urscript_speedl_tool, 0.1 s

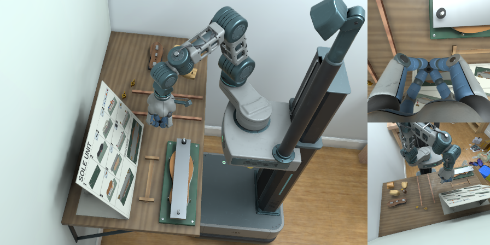R -9 1226 881, -3 100 -1, -78 -3 -62, 13, tips 0 -16 156, 16 0 156, 0 16 157, -16 0 156. Base. Camera 1357, 5 81 58, 100 -7 0

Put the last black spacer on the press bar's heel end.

speedl(in_tool([0.242, 0.118, 0.010, 0.00, 0.00, 0.00]), a=5)
rq_move(254)
set_thumb([0.000, 0.000, 0.000])
set_index([0.000, 0.000, 0.000])
set_middle([0.000, 0.000, 0.000])
set_ring([0.000, 0.000, 0.000])
set_base([0.000, 0.000, 0.00])
